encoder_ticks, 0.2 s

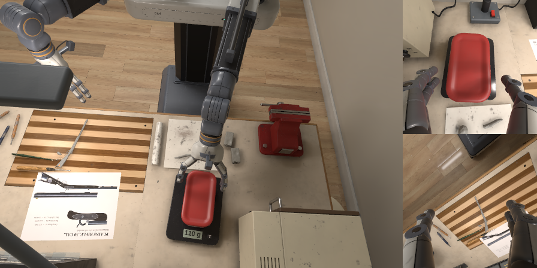R joints 30 95 83 0 -95 -88, 486 -418 179, 0 1 -100, 53 85 1, 126, tips 0 -75 146, 12 74 147, -12 74 147. L joints -12 83 165 -5 -48 100, 760 32 115, 58 -6 -81, -8 -100 2, 116, tips 0 67 145, 12 -66 146, -12 -65 147. Torso joints 654. Camera 948 -17 851, -43 5 -90, -4 100 7
2387,3125,83,2053,969,1049,126,0,-75,146,12,74,147,-12,74,147,1910,2994,165,1996,1504,3183,116,0,67,145,12,-66,146,-12,-65,147,654

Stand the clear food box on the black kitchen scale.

2387,3125,83,2054,969,1049,126,0,-75,146,12,74,147,-12,74,147,1908,3038,147,1997,1460,3180,116,0,67,145,12,-66,146,-12,-66,147,654
